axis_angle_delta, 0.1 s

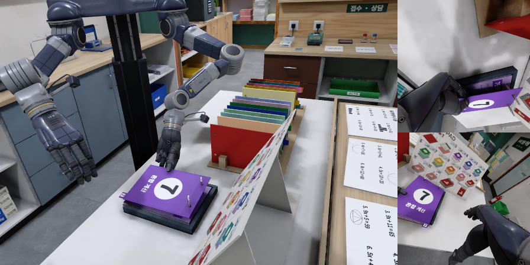R 710 -160 188, 0 0 -100, 81 58 0, 96, tips 15 -12 123, 21 106 124, 4 106 125, -13 107 122, -28 104 102. L 619 61 54, 92 -35 -19, 24 10 97, 0, tips 14 -40 124, 17 -53 126, 7 -45 63, -10 -43 56, -22 -42 51. Base. Camera 1318 5 562, -85 19 -48, 25 97 -6

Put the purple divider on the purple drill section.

right position: 0.0 0.0 0.0; thumb: 0.0 0.0 0.0
left position: 0.2 -0.1 -0.4; rotation: 0.72 0.47 -0.51 10.7; thumb: 0.1 0.3 0.0; index: 0.0 -0.2 -0.1; middle: 0.0 0.0 0.0; ring: 0.0 0.0 0.0; little: 0.0 0.0 0.0
base: 0.0 0.0 0.0
